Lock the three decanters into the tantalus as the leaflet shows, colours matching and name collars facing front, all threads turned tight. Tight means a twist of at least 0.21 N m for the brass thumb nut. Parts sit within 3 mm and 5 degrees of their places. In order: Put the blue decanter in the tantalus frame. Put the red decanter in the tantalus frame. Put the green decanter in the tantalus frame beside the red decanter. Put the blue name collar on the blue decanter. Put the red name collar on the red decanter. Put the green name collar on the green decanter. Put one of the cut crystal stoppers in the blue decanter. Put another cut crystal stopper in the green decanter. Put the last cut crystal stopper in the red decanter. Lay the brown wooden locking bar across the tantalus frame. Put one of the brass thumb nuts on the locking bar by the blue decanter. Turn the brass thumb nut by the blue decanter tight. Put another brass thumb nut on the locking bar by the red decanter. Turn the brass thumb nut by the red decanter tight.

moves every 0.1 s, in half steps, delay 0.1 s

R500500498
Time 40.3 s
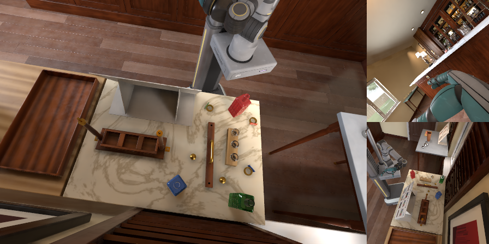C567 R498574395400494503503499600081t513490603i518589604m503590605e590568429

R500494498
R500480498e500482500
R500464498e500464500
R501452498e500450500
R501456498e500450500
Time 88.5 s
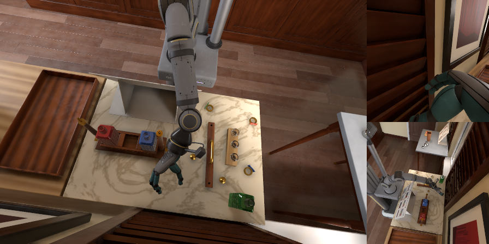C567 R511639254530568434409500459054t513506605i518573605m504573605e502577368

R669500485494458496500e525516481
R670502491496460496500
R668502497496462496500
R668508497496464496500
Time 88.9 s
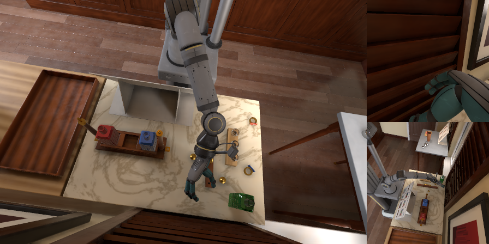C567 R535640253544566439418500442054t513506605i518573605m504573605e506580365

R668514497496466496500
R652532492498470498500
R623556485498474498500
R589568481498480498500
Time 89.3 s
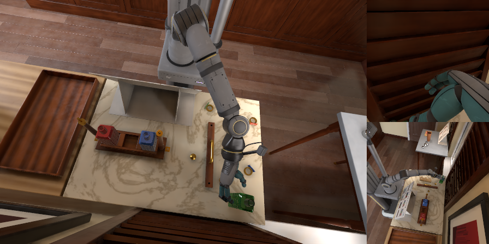C567 R559644252554565447429500429054t513506605i518573605m504573605e513586359

R557564479
R535548482
hold
hold
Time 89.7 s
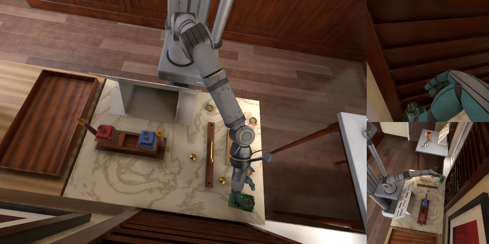C567 R567652249557564449433500425054t513506605i518573605m504573605e517594355

hold
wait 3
R496498498
hold
hold
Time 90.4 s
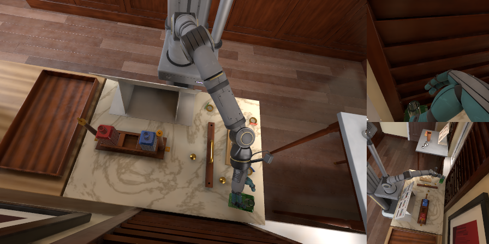C567 R567653249557564449433500425054t513506605i518573605m504573605e518595355

hold
hold
R510518491t500503500i500495500m500495500
R521538483
R529552476m500495500
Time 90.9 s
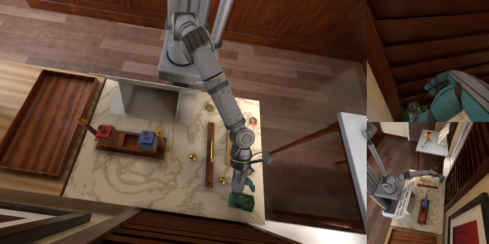C567 R569655248557564449433500425049t513508605i518569605m504569605e519597354

R527548477t500503500i500495500m500495500
R519532485i500495500m500495500
Rt500503500i500495500m500495500
R502506498t500503500i500495500m500495500
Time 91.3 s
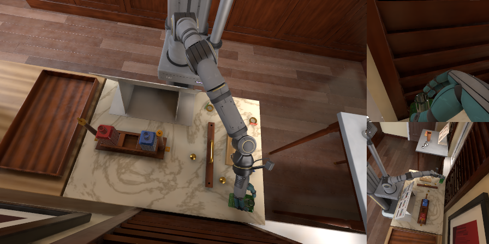C567 R572661245557564449433500425040t513510605i518564605m504563605e522605351

Rt500504500i500494500m500495500
Rt500504500i500494500m500495500
Rt500505500i500494500m500495500
Rt500506500i500494500m500495500
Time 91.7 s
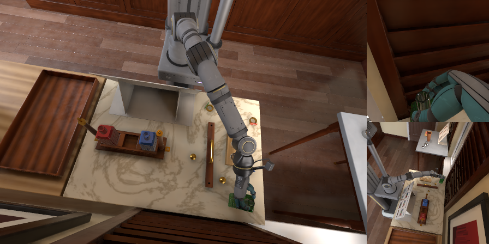C567 R572661245557564449433500425030t513515605i518557606m504557605e522605351

Rt500506500i500499500m500495500
Rt500506500m499500500
Rt500507500
Rt500503499i500497499m500498499
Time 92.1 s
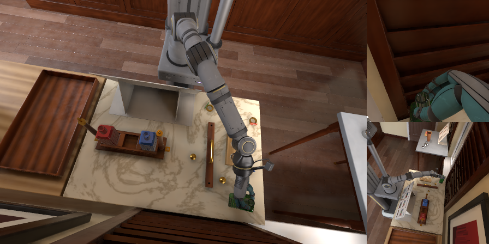C567 R572661245557564449433500425023t513522605i518557606m503557606e522605351

Rt500507498i499491498m500493498
Rt501514495i499487496m501491497
Rt501519494i499486496m500491497
R500490502
R498478502t501519494
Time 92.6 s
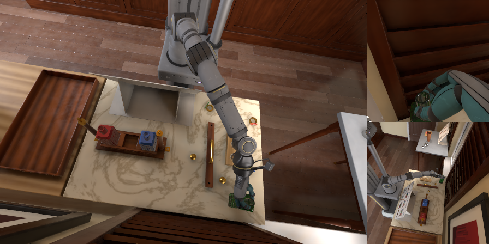C567 R572661245557564449433500425019t513522604i518553605m503554605e523605351

R498464500
R496454500t503519494m501492497
R496460500
R496472502
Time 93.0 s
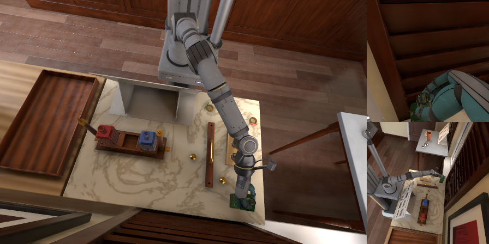C567 R572657244557564449433500426019t511522604i517553605m503554606e522603352

hold
hold
hold
hold
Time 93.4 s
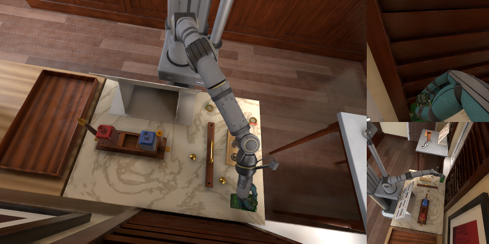C567 R572655245557564449433500425019t511522604i517553605m503554606e522602352

hold
hold
R498492502
R498488502500502500500
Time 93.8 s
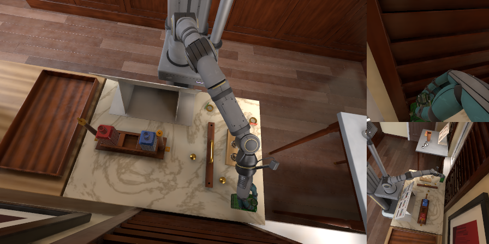C567 R572655245557564449433500425019t511522604i517553605m503554606e522602352

R500476504
R500462504500506500500
R498442506500510500500
R494426508500514500500t505519494
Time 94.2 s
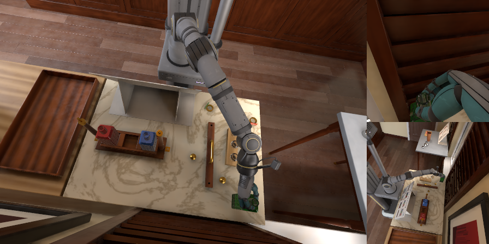C567 R573652245556564448432500427019t511522604i517553605m503554606e522600353

R483406511500518500500
R469396514500522500500
R443394513500526500500
R421400514500530500500
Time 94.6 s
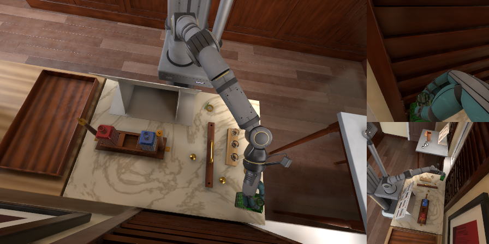C567 R569637246550565442424500435019t513522604i517553605m503554605e521594356

R397414514500532500500
R377428513500536500500
R360444512500538500500
R350458512500540500500
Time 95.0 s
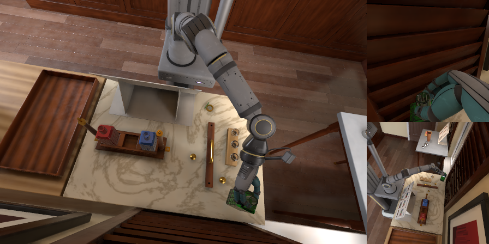C567 R552625247539564434414500450019t513522604i517554605m503554605e516586360

R344468513500540500500
R342476513500540500500
R342482513500542500500
R340488513500544500500
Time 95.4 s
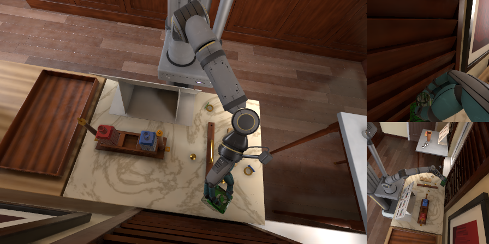C567 R527622249524564427405500469019t513522604i517553605m503554605e509581364

R340492513500544500500
R341496515500544500500
R341502517500544500500t502519494
R343506519500544500500
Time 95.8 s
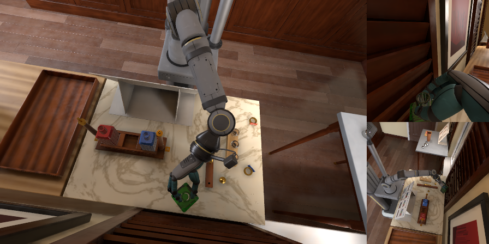C567 R505621250508564424401501489019t513522604i517553605m503554605e505580365

R347516522500544500500
R349522528500544500500
R358532538500544500500
R367536549500544500500
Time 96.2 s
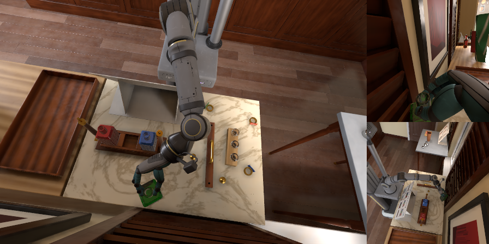C567 R481624253491564424401501513019t512522604i517553605m503554606e500582364

R381542567500542500500
R398542584500540502500
R421540602500538502500
R442536619500538500500
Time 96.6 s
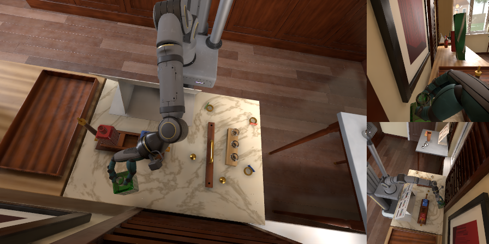C567 R461632266472564429407500537019t512522604i517553605m503554606e497581366

R465534632502536500500
R486532639502534500500
R499534636502530500500
R509536628500528500500
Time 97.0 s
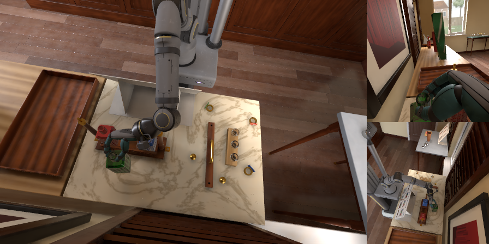C567 R456638286460564435415500553019t512522604i517553605m503554606e498574374

R512538612500522500500
R511538592502518500500
R510532568502514500500
R509524548
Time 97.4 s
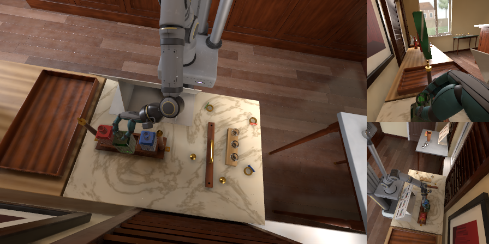C567 R457644302453564440421500562019t512522604i517553605m503554606e500570378

R506516530
R503508518
R500502508500502500500
R500500504
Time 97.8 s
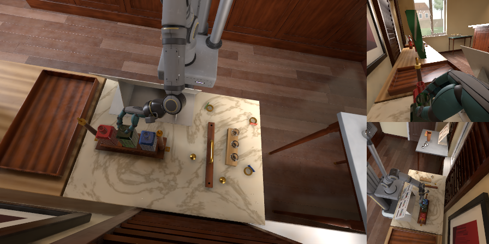C567 R458646305452564441423500563019t512522604i517553605m503554606e500570379

hold
hold
hold
hold
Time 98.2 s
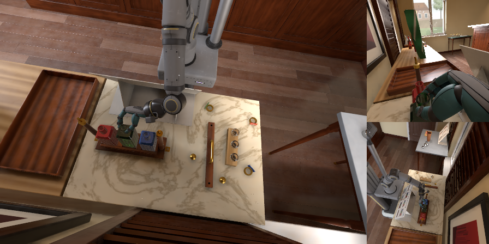C567 R458647305451564441423500564019t512522604i517553605m503554606e500570379

hold
hold
R502498502t505519494
hold
hold
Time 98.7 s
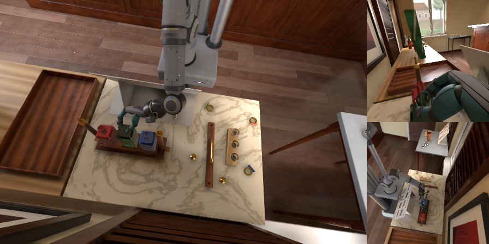C567 R458647306451564441423500564019t513522604i517553605m503554606e500570379

hold
hold
hold
R498496500
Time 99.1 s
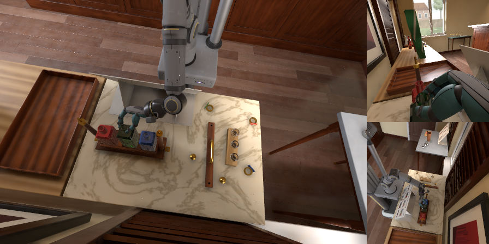C567 R458647306451564441423500564019t513522604i517553605m503554605e500570379

R496498502
R494498502
R492500504500498500500t502519494
R490502505
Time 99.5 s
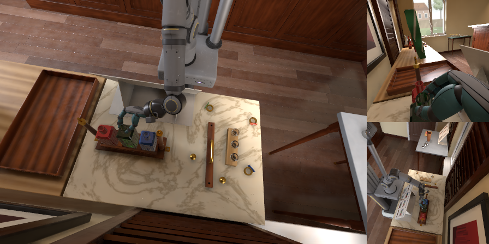C567 R458647306451564441423500564019t513522604i517553605m503554605e500570379

R490504505
R490504505500498500500
R492506502
R494506502500498500500
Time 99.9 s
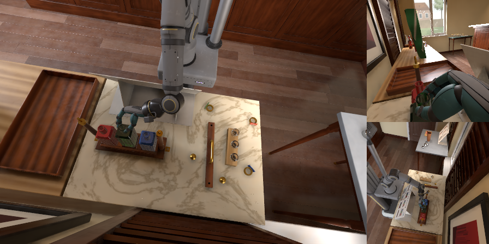C567 R456648306452565441422500563019t512522604i517553605m503554605e499570379

R496508502
R498508502
R500510500
R500512500
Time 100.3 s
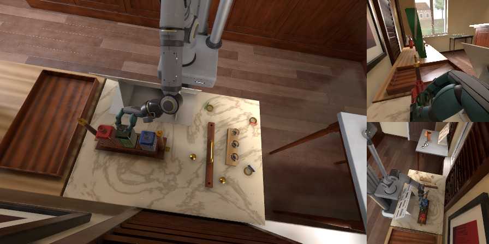C567 R456649306452564440422500562019t512522604i517553605m503554605e499570378

R500496502
R498494502
hold
hold
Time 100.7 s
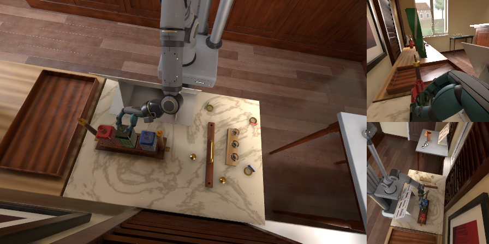C567 R456649306452565440422500562019t513522604i517553605m503554605e499570378

hold
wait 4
R500494502
hold
R502494500
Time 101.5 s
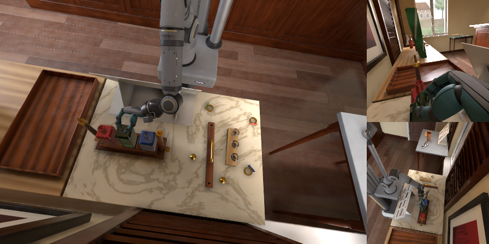C567 R456649307452565440422500562019t512522604i517553605m503554605e499570378

R504494500
R506496500
R506498500
R504500502
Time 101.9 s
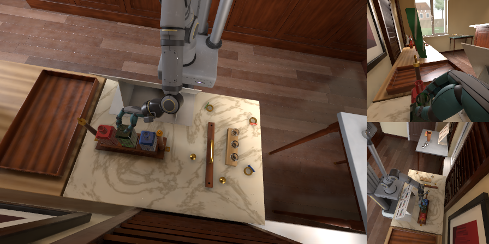C567 R457649306452565440422500562019t512522604i517553605m503554605e499570378

R504502502
R502506502
R500508500
R498510500
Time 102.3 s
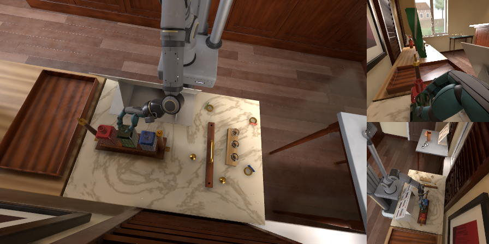C567 R457650306452565440422500562019t512522604i517553605m503554605e499570378

R498510498
R498510498
R498510498
R496512498
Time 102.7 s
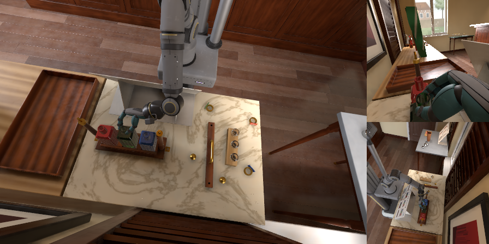C567 R457653306452565440422500562019t512522604i517553605m503554605e499571376

R496512498
R496512498
R498510498
R498510500
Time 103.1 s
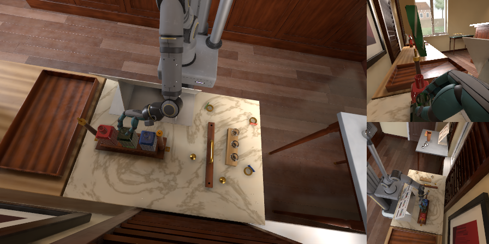C567 R456655306452565440422500562019t512522604i517553605m503554605e498573375

R500510500
R500510500
R500508500
R500506502
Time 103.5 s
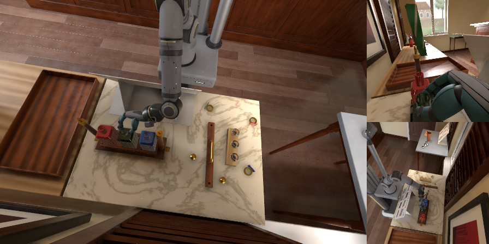C567 R456657305452565440422500562019t512522604i517553605m503554605e498573374

hold
R500502502
R500496500
R500496500
hold
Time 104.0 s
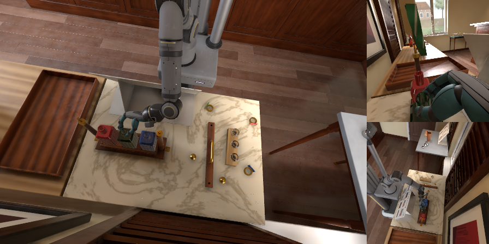C567 R456657305452565440422500562019t513522604i517553605m503554605e498574373

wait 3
R498500500t503517495i500489496m500493497
Rt501508499i500495499m500497499
Rt500499500i500501500m500501500
hold
R500500500t500499500i500502500m500502500
Rt500499500i500502500m500502500
Rt500497500i500504500m500504500
Rt500491500i500510500m500510500
